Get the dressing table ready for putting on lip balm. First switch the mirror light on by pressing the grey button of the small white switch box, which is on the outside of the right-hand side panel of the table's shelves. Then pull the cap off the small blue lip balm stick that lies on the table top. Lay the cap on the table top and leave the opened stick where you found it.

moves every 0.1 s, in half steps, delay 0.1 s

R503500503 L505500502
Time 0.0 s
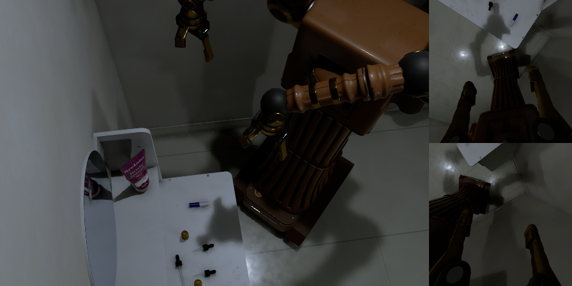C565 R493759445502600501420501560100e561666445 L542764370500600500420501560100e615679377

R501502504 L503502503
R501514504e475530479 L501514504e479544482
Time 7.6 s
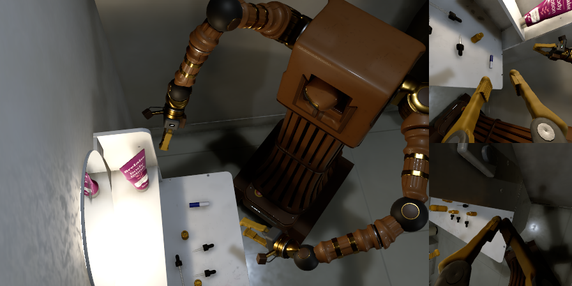C565 R470823392474582449491551586000e517710443 L533828330426544551475412540036e642776330

R626588437546498492500
R613586425547498494500e465580457
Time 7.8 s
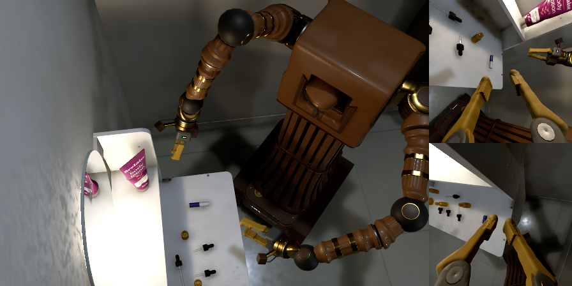C565 R480830388476588460492540591022e524712433 L533828330426544551475412540036e642776330

R602584416545498494500e434602471
R591584410545498494500e425628468
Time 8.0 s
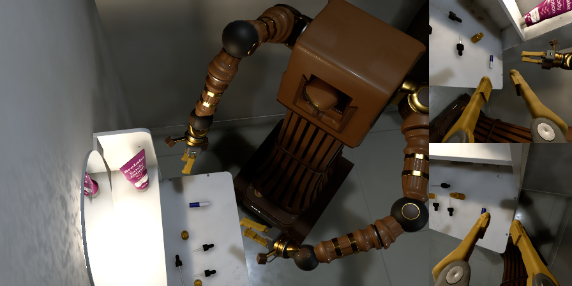C565 R488837382477593471492528596040e527716427 L533828330426544551475412540036e642776330

R581580407542498493500e439650454
R566570417538500493500e464650447
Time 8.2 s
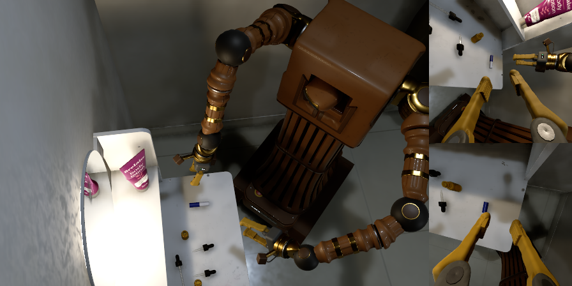C565 R495844374479596482492516598040e523722425 L533828330426544551475412540036e642776330

R553556434530500494500
R534536460
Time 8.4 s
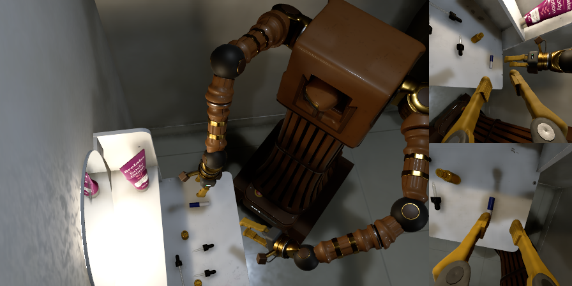C565 R499849367480598493492506600040e520732421 L533828330426544551475412540036e642776330

R521518482509500497500
hold
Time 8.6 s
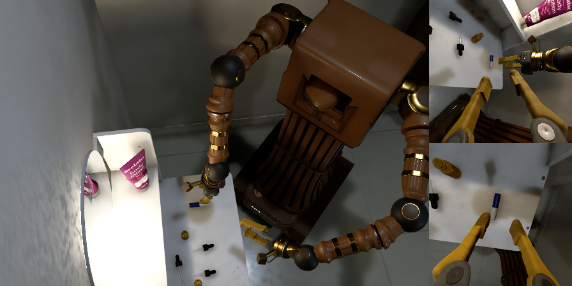C565 R502853364482598498492500600040e520739418 L533828330426544551475412540036e643776330

hold
hold
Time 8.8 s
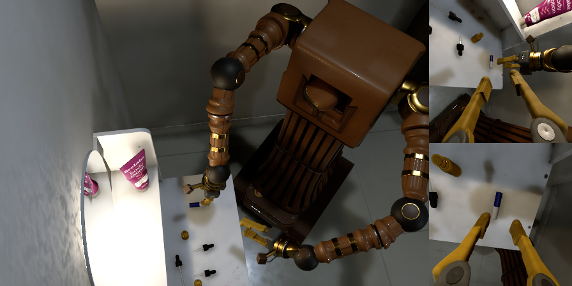C565 R502853363482598499492499600040e520741417 L533828330426544551475412540036e642776330

hold
R502520495498498501500
